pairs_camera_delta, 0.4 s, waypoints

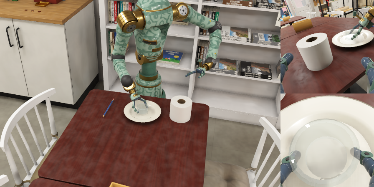R 9 84 1713, 47 88 -10, -77 35 -54, 55, tips 0 -35 96, 0 31 97. L 293 -95 1779, -67 48 -56, -69 -13 71, 77, tips 0 45 97, 0 -43 97. Camera 1798, 1 -83 -56

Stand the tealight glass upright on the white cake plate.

R: position x=+0 y=+0 z=+0 rotation rx=+0.1 ry=+0.1 rz=+0.0 grip=+17 thumb thumb_x=+0 thumb_y=-10 thumb_z=+0 index index_x=+0 index_y=+12 index_z=+0 | L: position x=+0 y=+0 z=+0 rotation rx=+0.0 ry=+0.0 rz=-0.1 grip=-22 thumb thumb_x=+0 thumb_y=-12 thumb_z=+0 index index_x=+0 index_y=+11 index_z=+0
